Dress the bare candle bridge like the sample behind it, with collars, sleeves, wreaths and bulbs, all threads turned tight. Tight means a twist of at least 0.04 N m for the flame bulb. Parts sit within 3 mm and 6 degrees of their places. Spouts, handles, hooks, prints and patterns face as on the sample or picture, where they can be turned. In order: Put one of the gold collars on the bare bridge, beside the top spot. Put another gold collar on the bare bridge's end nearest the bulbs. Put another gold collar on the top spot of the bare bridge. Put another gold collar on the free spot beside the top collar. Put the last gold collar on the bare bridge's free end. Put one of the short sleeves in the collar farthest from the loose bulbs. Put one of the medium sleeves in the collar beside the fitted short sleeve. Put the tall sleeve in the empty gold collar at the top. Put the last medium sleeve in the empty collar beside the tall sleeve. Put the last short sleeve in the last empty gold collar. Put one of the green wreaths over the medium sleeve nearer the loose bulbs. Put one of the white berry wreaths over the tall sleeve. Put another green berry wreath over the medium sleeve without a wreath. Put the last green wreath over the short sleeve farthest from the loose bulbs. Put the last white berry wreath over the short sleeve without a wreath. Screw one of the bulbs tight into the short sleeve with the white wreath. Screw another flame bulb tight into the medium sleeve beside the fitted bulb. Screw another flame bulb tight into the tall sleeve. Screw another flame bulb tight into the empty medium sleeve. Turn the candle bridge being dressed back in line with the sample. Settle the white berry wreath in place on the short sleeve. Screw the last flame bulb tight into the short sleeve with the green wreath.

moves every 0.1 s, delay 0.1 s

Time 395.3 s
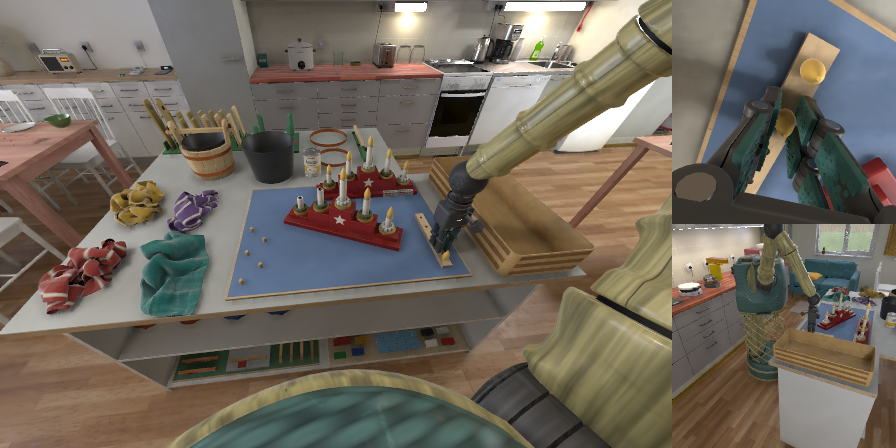C543 R582640378500600500404500473015e606480319 E480543

R499498500
R499491500
R499482500500499500496
R498469500500498500500
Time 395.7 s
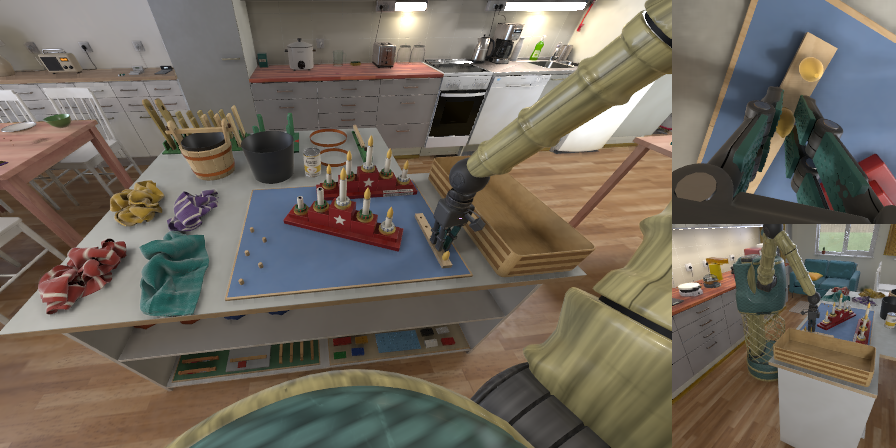C543 R582637378500600500404500473014e606479318 E480543

R494459501500495500500
R486455504500487500500e492482472
R478457506499479500500e467475482
R471462509499473500500e460477490
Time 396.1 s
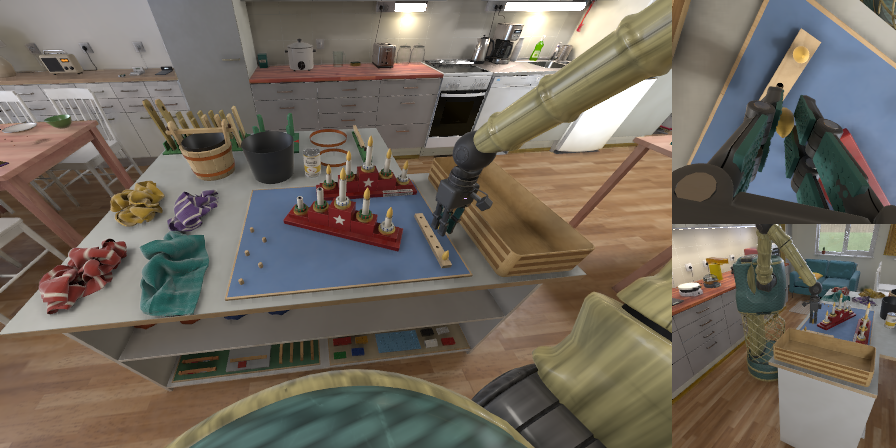C543 R578620380500600501408500460014e607473306 E480543

R466467511500468500500e469484493
R466473511500466500500e483492497
R465476512500465500500e497499500
R464478513500464500500e510506504
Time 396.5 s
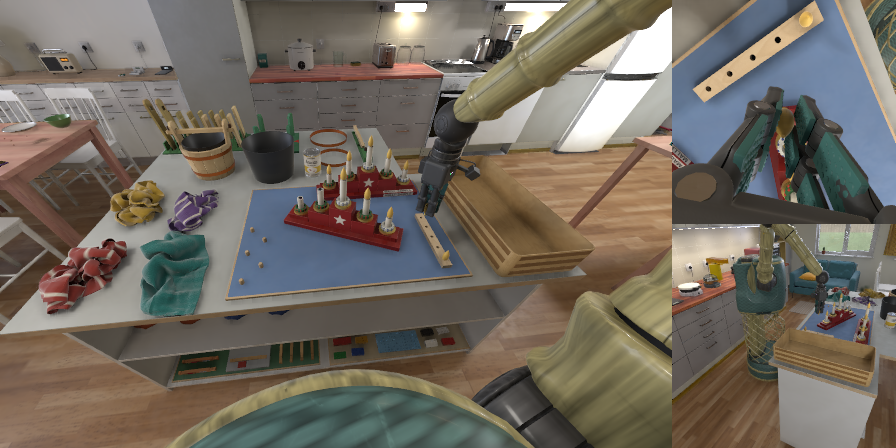C543 R564607384501600500437500423014e593465303 E480543

R463479512500463501500e516510507
R463478512500463501500e517511511
R463478512500463501500e516513514
R463479512500464500500e513514517
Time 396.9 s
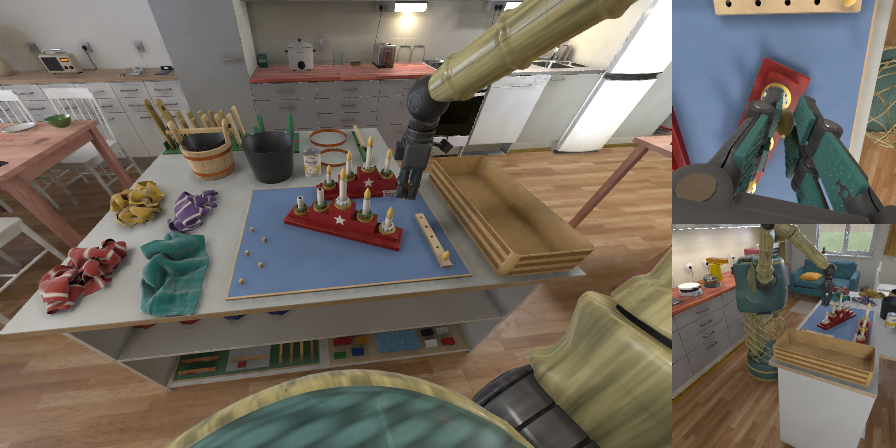C543 R548597389501600500487500401014e598468305 E480543

R462479512500464500500e510515519
R462478512500463501500e507514521
R463479512500463501500e504514521
R463479512500464500500e501514523
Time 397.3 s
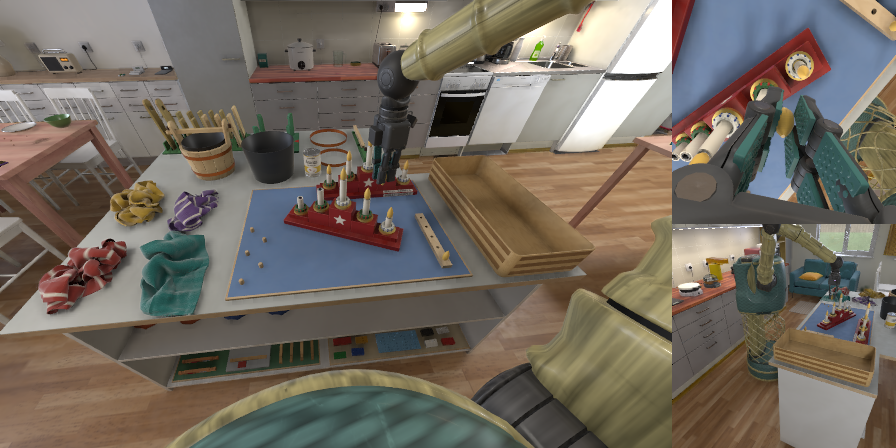C543 R532588395500600500541500409014e602474313 E480543

R463479512500464500500e498514524
R462478512500463501500e494512524
R462479512500463501500e491512524
R463479512500463500500e489512524
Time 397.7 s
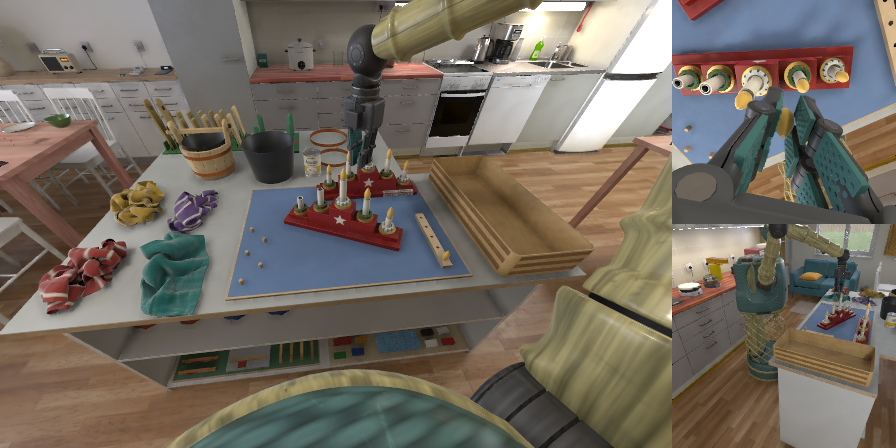C543 R516579400500600500582500443014e600479323 E480543

R463481512500464500500
R465486511500466501500
R467493510500468501500
R471502509500472500500
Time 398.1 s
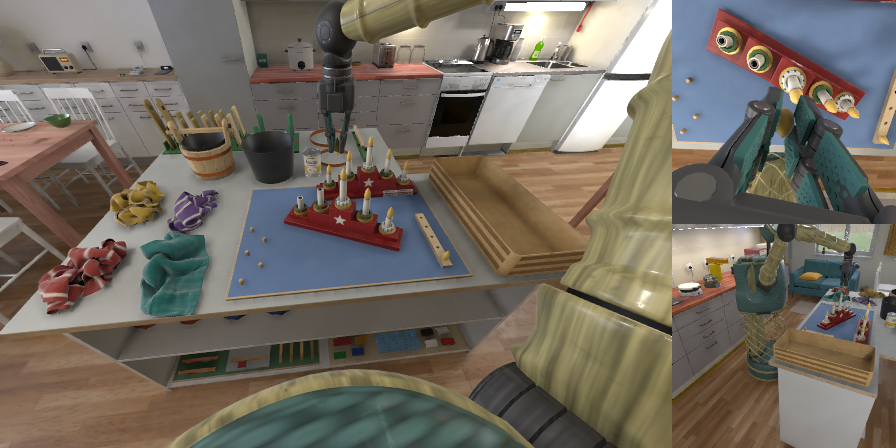C543 R501571405500600500600500492014e594484333 E480543

R474512508500475500500
R477527507500478501500
R482539506500482501500
R489545504500488500500
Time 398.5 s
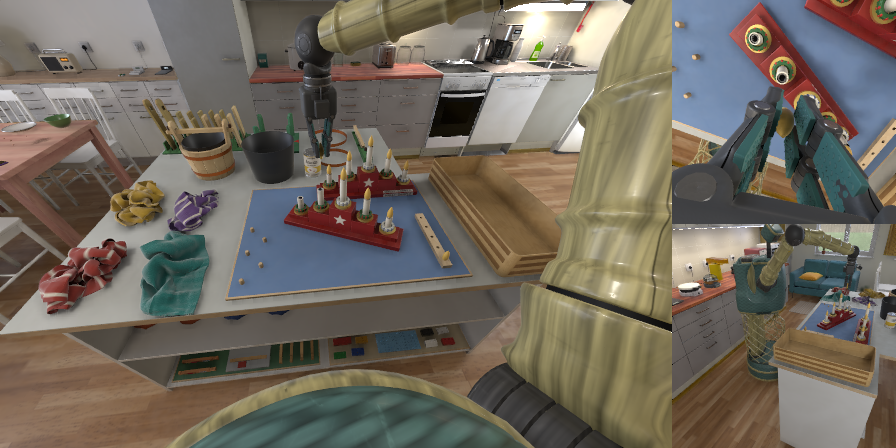C543 R490579409500600500596500528014e587489343 E480543

R493544502500493500500
R496533500501497501500e498513512
R499521499
R501510499
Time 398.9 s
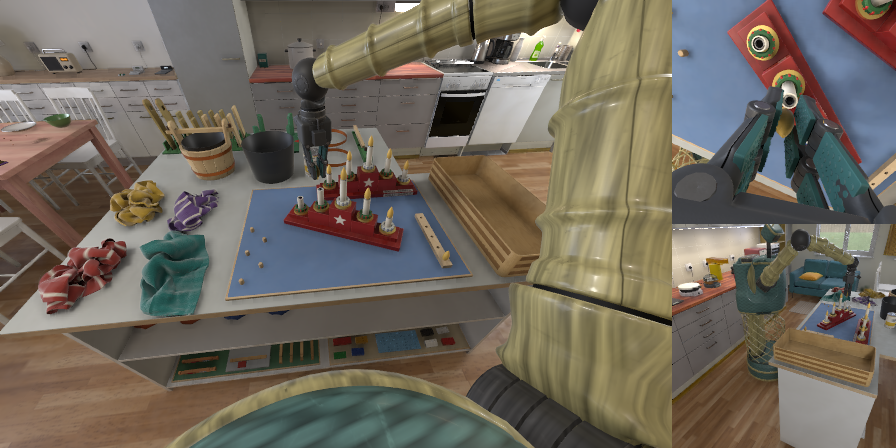C543 R488595409500600500593500537014e584496350 E480543

R500503500500500500500
hold
hold
R502505500500491500500
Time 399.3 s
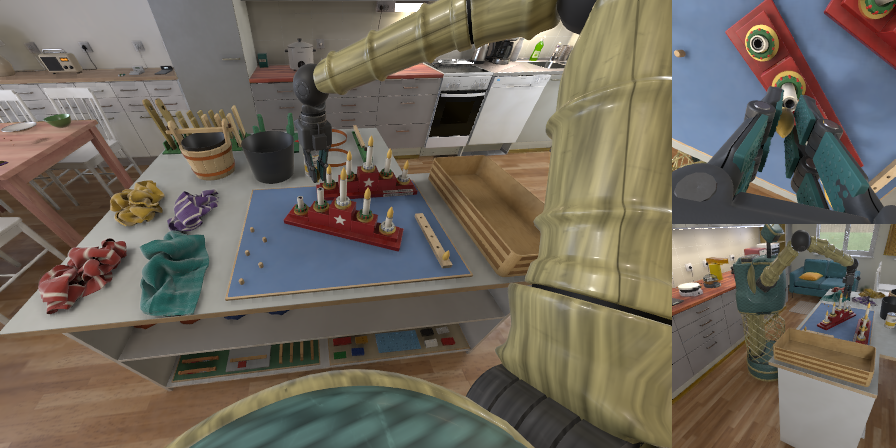C543 R488597410500600500593500537014e584497351 E480543

R503511501500481500500
R503514501500476500500
R503514501500476500500
R502511500500481500500
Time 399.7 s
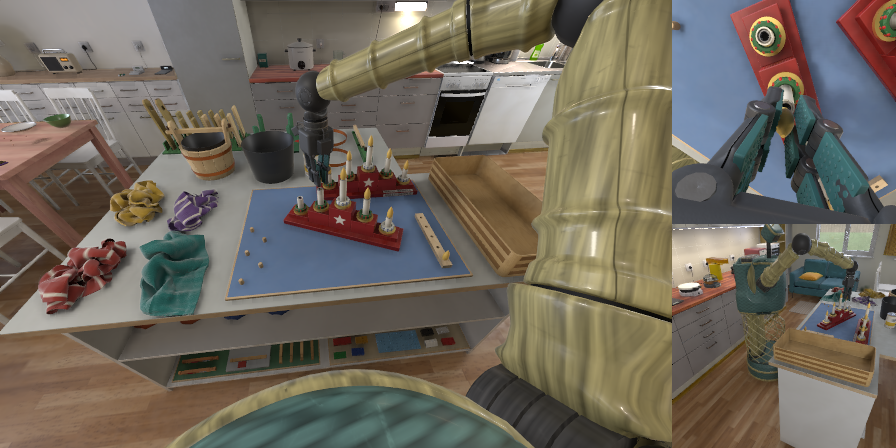C543 R489602410500600500580500561014e586501353 E480543

R500507499500487500500
R499506499500489500500
R499505500500490500500
R499503500
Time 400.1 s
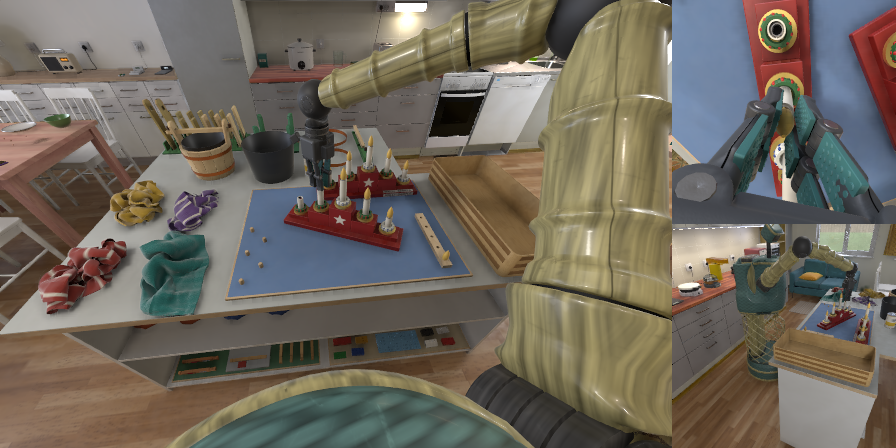C543 R489605410500600500565500576014e587505356 E480543

hold
hold
R499502500500514500500
R499501500500531500500e493490495
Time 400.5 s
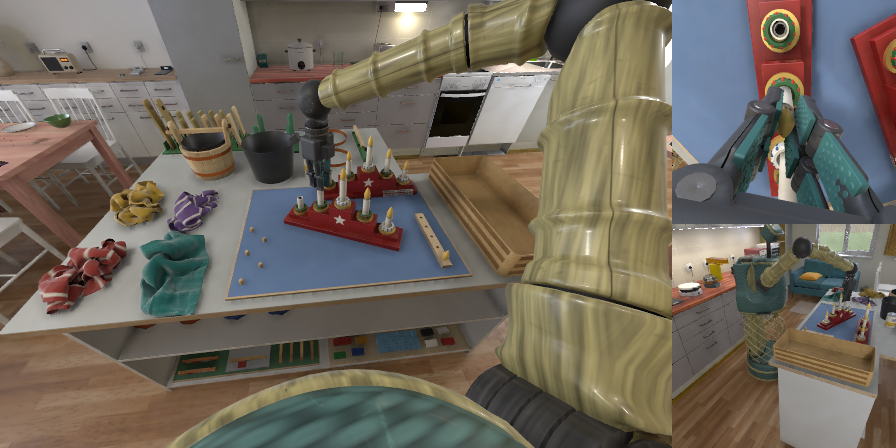C543 R489605410500600500565500576014e588505356 E480543

R499501500500545500500
R499501500500552500500
R499501500500558500500
R499501499500560499500
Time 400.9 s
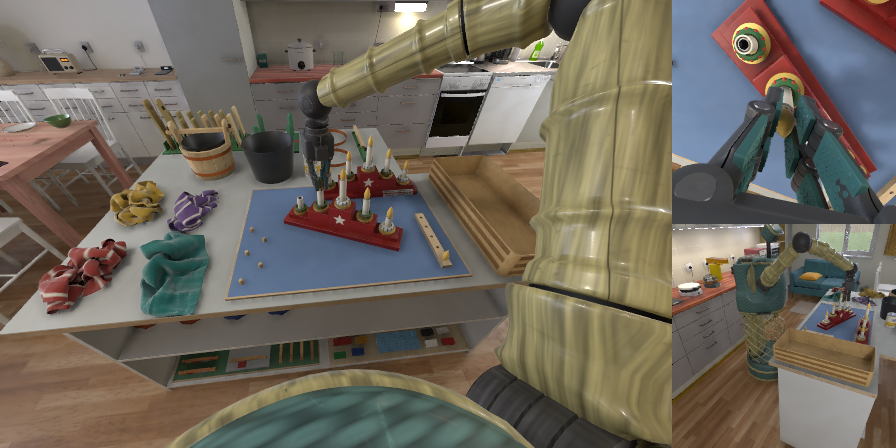C543 R489605410500600500598500519014e583499353 E480543

R499501499500560499500e473475484
R499501499500560500500
R499501500500559500500
R499501500500560499500
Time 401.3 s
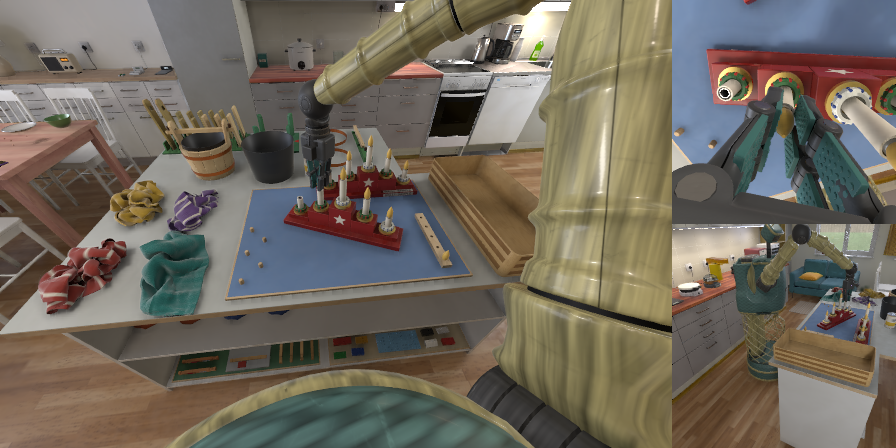C543 R489605410499600500577501436014e572488346 E480543

R499501500500560499500
R499501500500560500500
R499501500500560500500
R499501500500560499500
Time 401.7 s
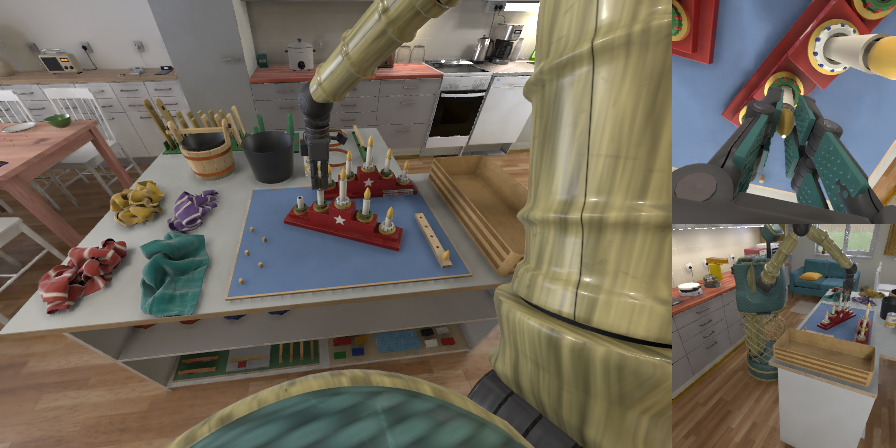C543 R489605410499600500499500400014e556478337 E480543

R499501500500560499500
R499501500500559500500
R499501500500560500500
R499501500500559500500
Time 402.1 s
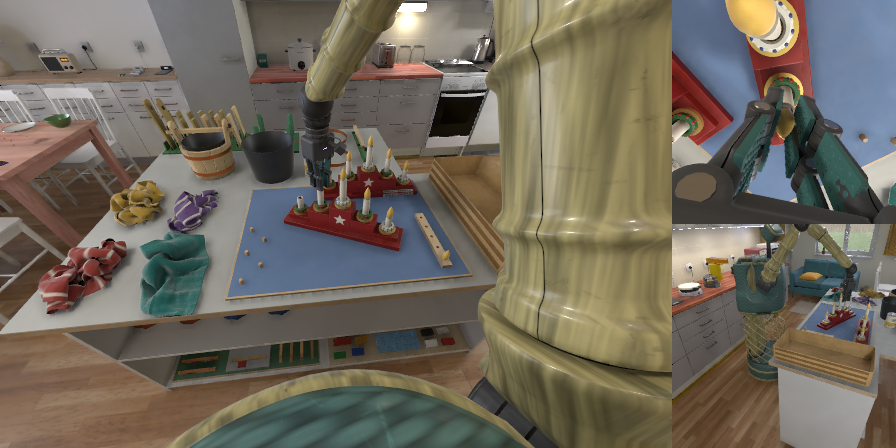C543 R489605410499600500422500438014e536472328 E480543

R499501500500559500500
R499501500500559500500
R499501500499560500500
R499501500500558500500
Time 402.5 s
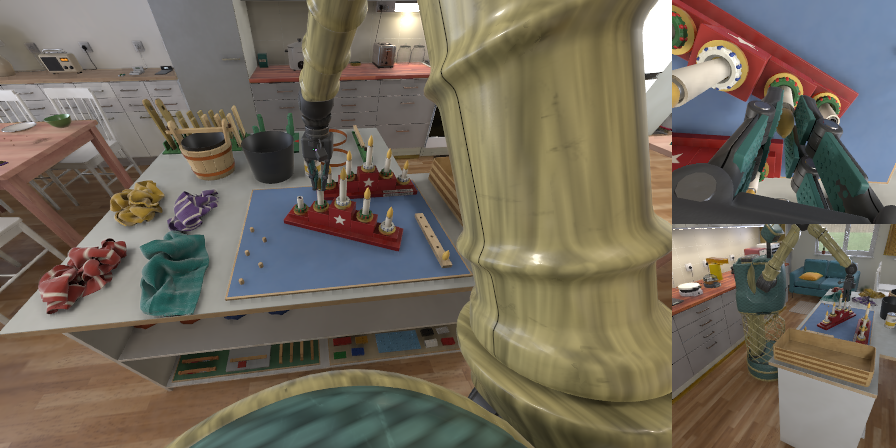C543 R489605410500600500402500521014e515472319 E480543

R500501500500554499500
R499501500500549500500e475507493
R499501500500546500500e494502499
R500501500500545500500e502500501
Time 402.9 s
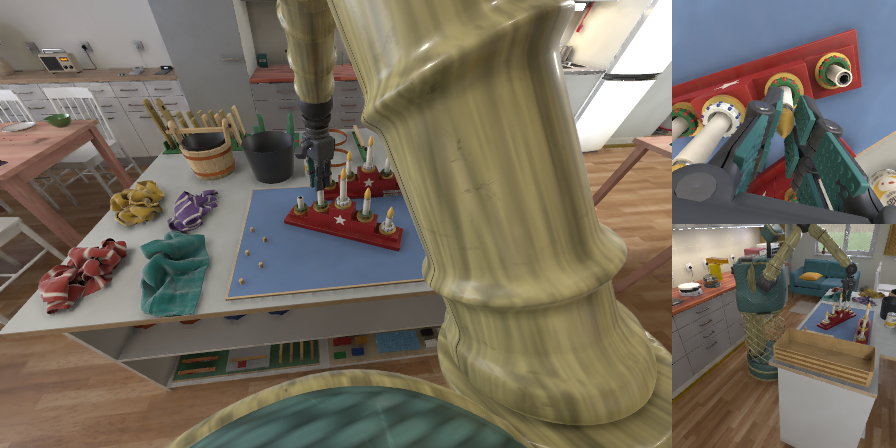C543 R489605410500600500446500584014e499476314 E480543

R500501500500545500500e503499502
R499501500500543500500e508498503
R499500500500538500500e512497504
R499500500500525501500e510497503
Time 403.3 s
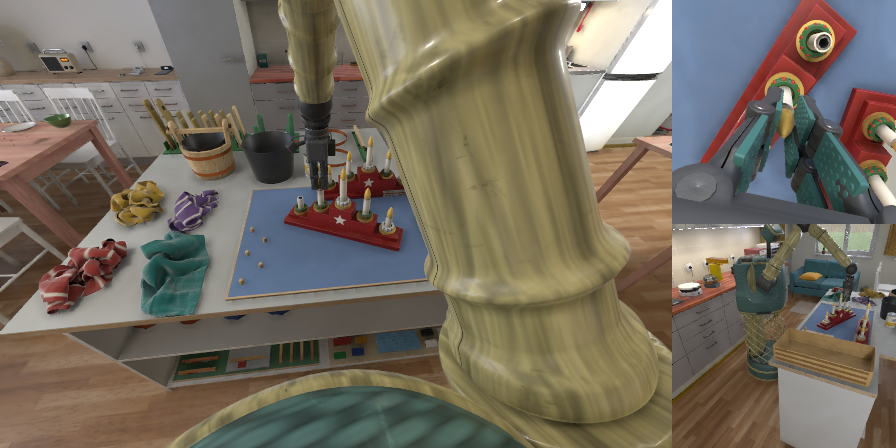C543 R489605410500600500508500600014e500475314 E480543

R499500500500511501500
R499500500500502500500
hold
R499500500500499500513
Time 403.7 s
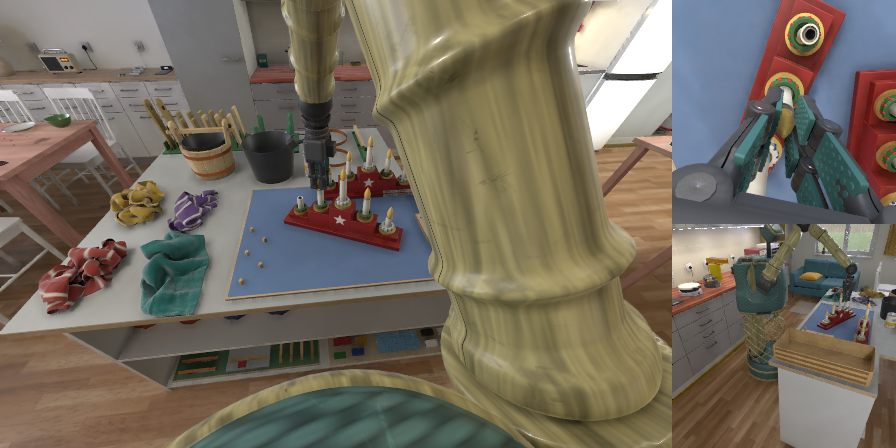C543 R489605410500600500524500597014e501475315 E480543

hold
hold
hold
hold
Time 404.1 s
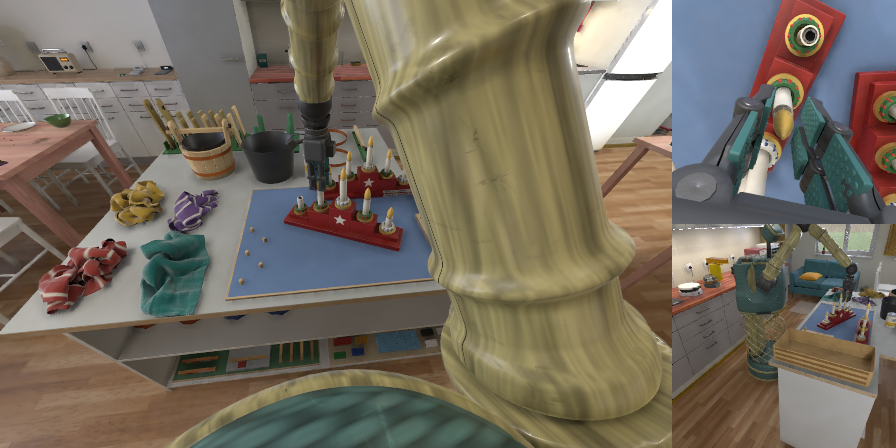C543 R489605410500600500523500597027e501475315 E480543

R501500500500490500500
R500500500500475500500
R501500500500459500500e537492513
R500500499500447500500
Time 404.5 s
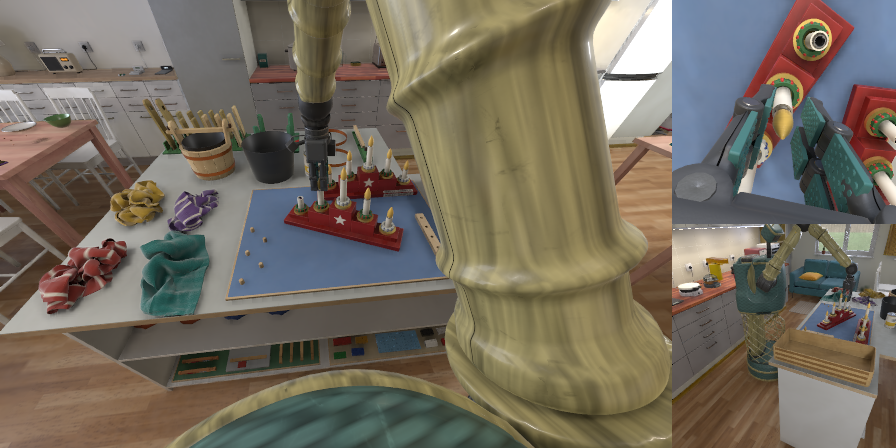C543 R489605410500600500499500600027e505474316 E480543

R500500499500441500500
R500499500500440500500
R500499500499440500500
R500500500499440500500e552505523
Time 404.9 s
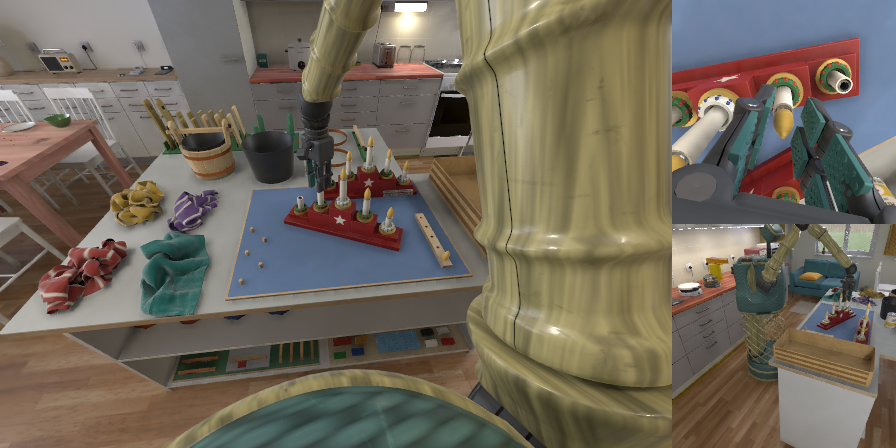C543 R489605410500600500423500564027e525472323 E480543

R500500500500441500500
R500500500500441501500
R499499499500441500500
R499499500500440500500e546518522
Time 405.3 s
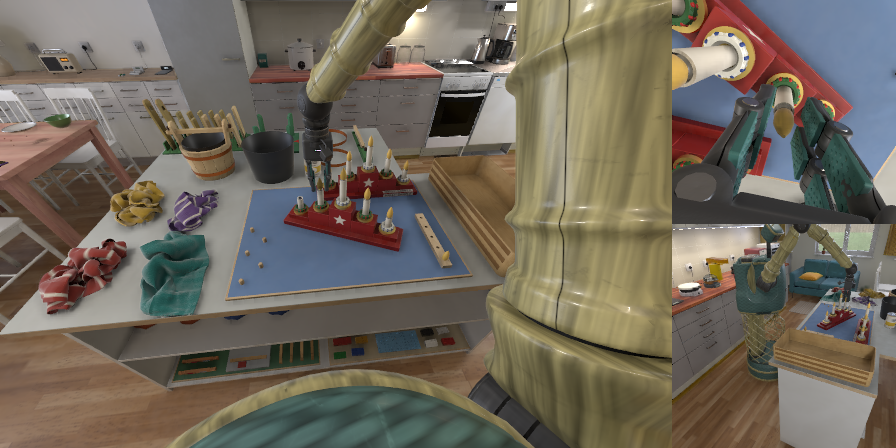C543 R489605410500600500402500480027e546475333 E480543

R500500500500440500500
R501501500500440500500
R500500499500440500500
R499500499499441500500e536526521
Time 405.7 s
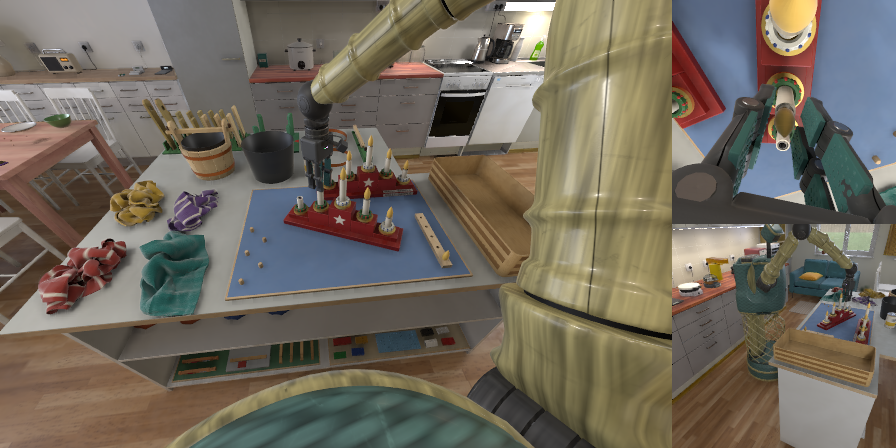C543 R489605410500600500454500411027e564483342 E480543

R499499500500440500500
R500500500500441500500e530528518
R500500499500442500500
R499500500500442500500
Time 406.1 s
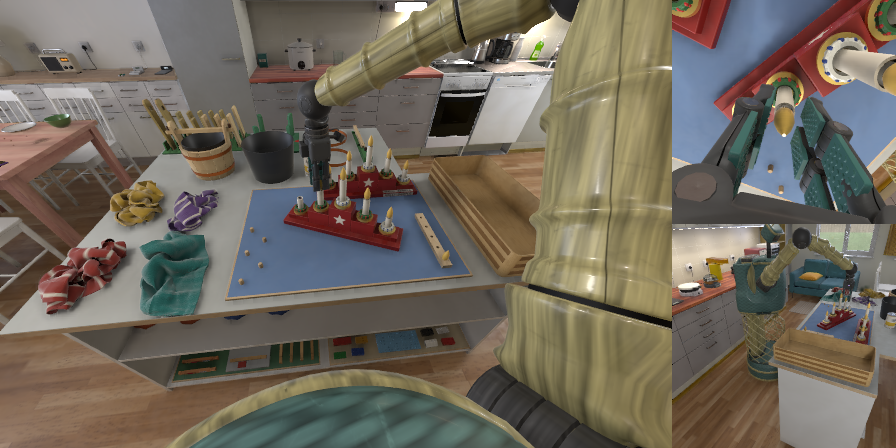C543 R489605410500600500540500408027e578493350 E480543

R499500500500442500500e520525514
R499500500500443500500
R500500500500444500500
R500500499500444500500e515523511
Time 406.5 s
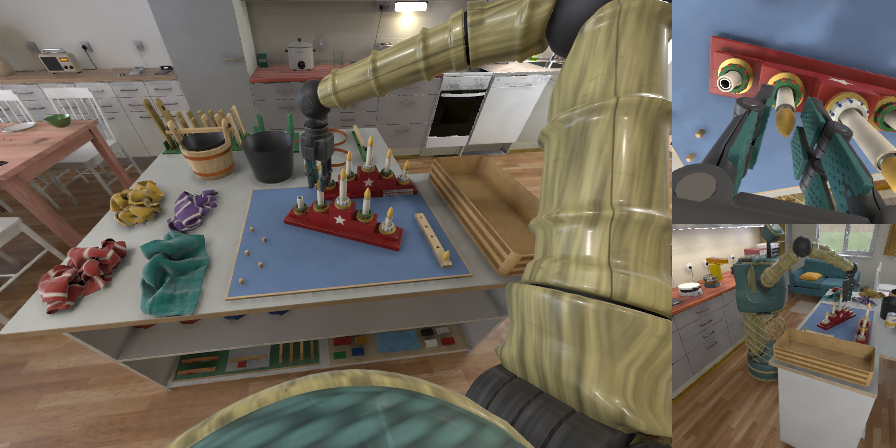C543 R489605410500600500595500470027e587504356 E480543

R500500499500445500500
R500500500500446500500
R499500500500447500500e511519508
R499500499500454500500
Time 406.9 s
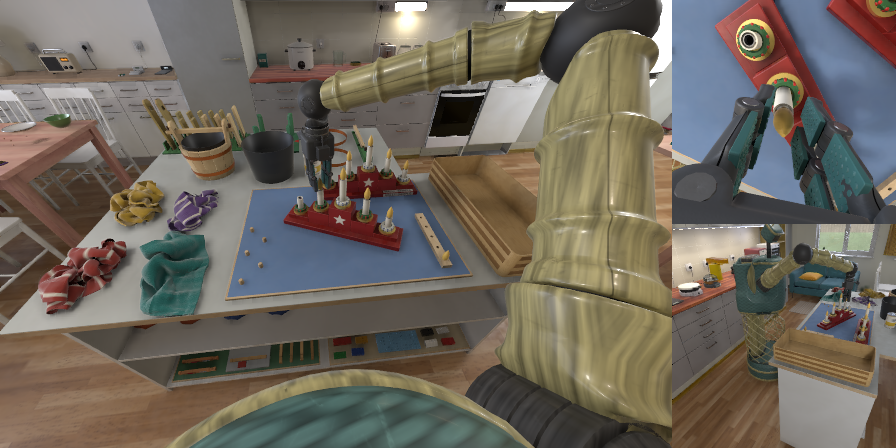C543 R489605410500600500588500548027e592513359 E480543

R500500499500464500500
R500500500500480500500
R499499500500493500500
hold
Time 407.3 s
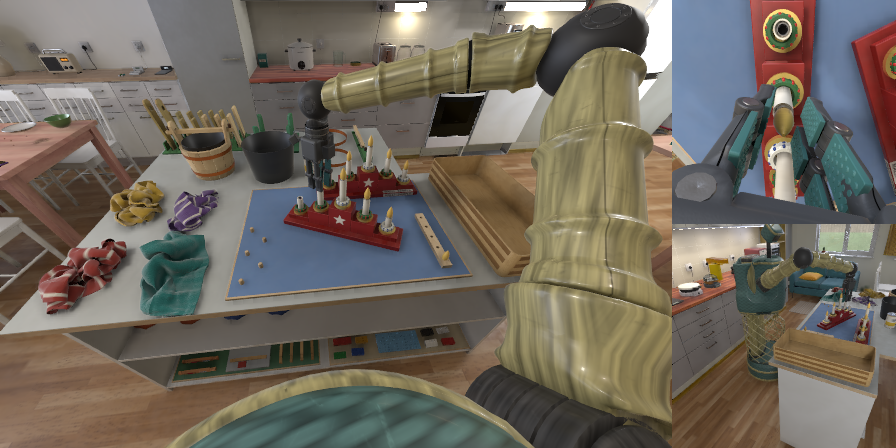C543 R489605410500600500559500581027e595518362 E480543

hold
R500500499500500500484
hold
hold
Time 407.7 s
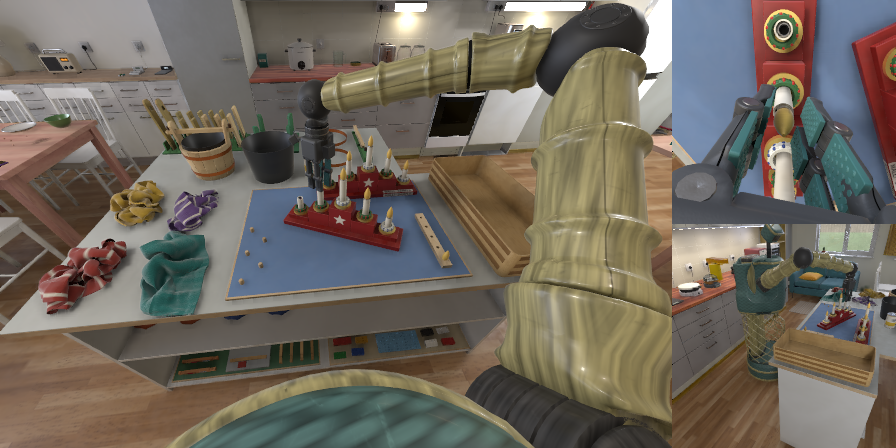C543 R489605410500600500558500581023e595518362 E480543

hold
R499499500500504500500
R499499500500516500495e498497499
R499499500500530500500
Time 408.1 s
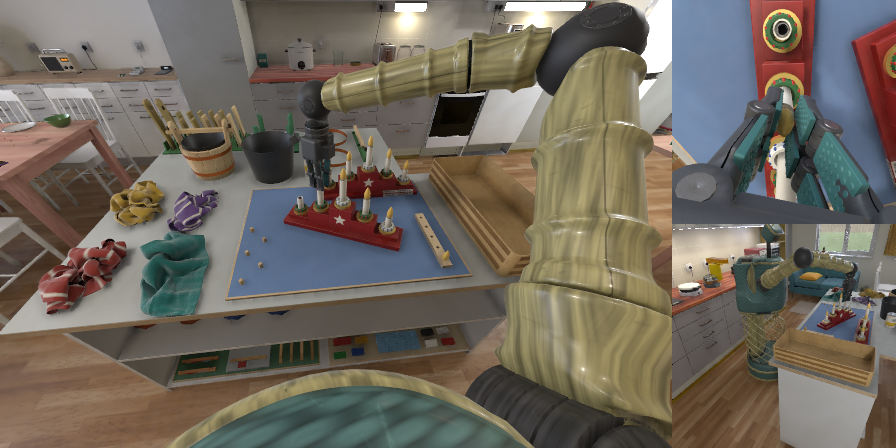C543 R489605410500600500563500578014e595518362 E480543

R499500500500542500500
R499500499500550500500e491483493
R499500499500554500500
R499500499500555500500e489481492
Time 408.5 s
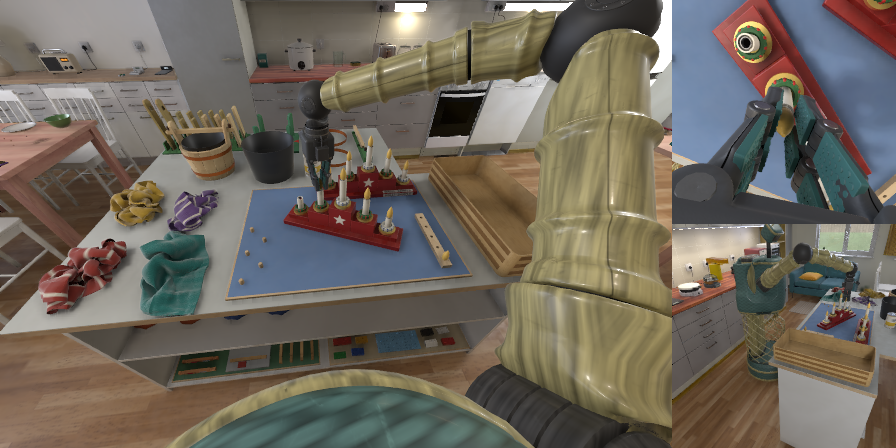C543 R489605410500600500597500524014e592513359 E480543

R499500499500554500500
R499500499500555500500
R499500500500556500500e483479489
R499500500500557500500
